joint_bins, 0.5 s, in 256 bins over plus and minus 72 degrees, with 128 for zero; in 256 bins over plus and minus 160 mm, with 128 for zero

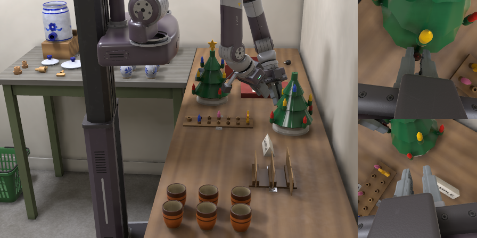R joints 15 20 61 98 -53 -39 2, 428 -174 185, 52 37 -77, 58 -81 0, 20. L joints -10 69 20 74 -85 -28 31, 522 1 73, 21 -52 -83, -93 -38 0, 13. Torso joints 912. Base. Camera 152 -1692 805, 0 91 -42, 100 -1 -3

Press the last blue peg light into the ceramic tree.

128 128 128 128 128 128 128 54 129 123 129 132 128 128 127 54 128 128 128 128
